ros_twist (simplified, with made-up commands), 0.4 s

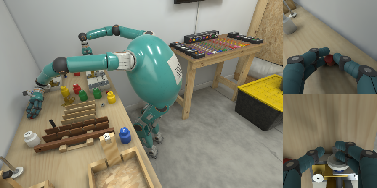R 612 -45 923, 2 -1 -100, -71 -70 -1, 20, tips 0 -19 146, 12 18 147, -12 18 146. L 519 634 879, -30 81 -50, 94 17 -29, 8, tips 0 14 145, 12 -8 145, -12 -14 147. Base. Camera -387 948 1443, 36 -73 -57, -92 -40 -7

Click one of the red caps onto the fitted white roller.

right_twist: {linear: {x: 0.000, y: 0.000, z: 0.000}, angular: {x: 0.00, y: 0.00, z: 0.00}}
right_gripper: {position: 0.020}
right_thumb: {thumb_x: 0.000, thumb_y: 0.000, thumb_z: 0.000}
right_index: {index_x: 0.000, index_y: 0.000, index_z: 0.000}
right_middle: {middle_x: 0.000, middle_y: 0.000, middle_z: 0.000}
left_twist: {linear: {x: -0.002, y: -0.048, z: 0.148}, angular: {x: -0.26, y: -0.14, z: 0.08}}
left_gripper: {position: 0.000}
left_thumb: {thumb_x: 0.000, thumb_y: -0.013, thumb_z: -0.006}
left_index: {index_x: 0.000, index_y: 0.014, index_z: -0.006}
left_middle: {middle_x: 0.000, middle_y: 0.024, middle_z: -0.013}
cmd_vel: {linear: {x: 0.000, y: 0.000}, angular: {z: 0.000}}
